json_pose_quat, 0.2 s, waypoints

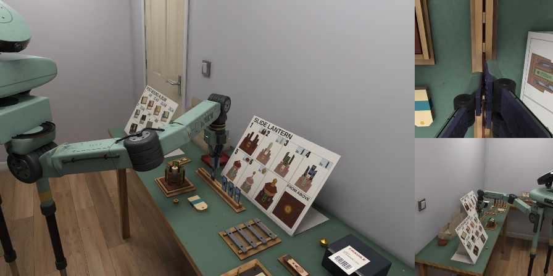R 748 304 923, 0 0 -100, 78 63 0, 1. Base. Camera 829 -654 1438, -11 91 -39, 99 15 6
{"arm": {"position": [0.748, 0.304, 0.923], "rotation": [0.000, 0.430, 0.903, 0.000], "gripper": 0.001}, "base": [0.000, 0.000, 0.000]}

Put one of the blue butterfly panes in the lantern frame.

{"arm": {"position": [0.745, 0.304, 0.966], "gripper": 0.000}}
